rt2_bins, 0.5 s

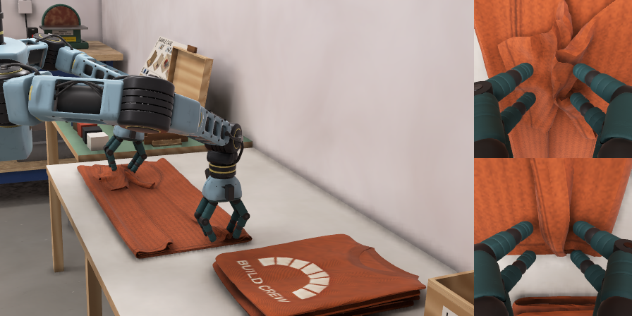R 507 -232 25, 1 0 -100, 100 0 1, 40, tips 19 -28 131, 19 28 131, -19 28 131, -19 -28 131. L 399 263 46, -20 0 -98, 98 0 -20, 40, tips 19 28 131, 19 -28 131, -19 -28 131, -19 28 131. Base. Camera -11 -1505 599, 38 88 -28, 92 -39 3

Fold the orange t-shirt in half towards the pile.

0 106 128 128 128 139 128 165 128 128 128 128 128 128 128 128 128 128 128 128 105 128 128 129 132 128 165 128 128 128 128 128 128 128 128 128 128 128 128 128 128 128
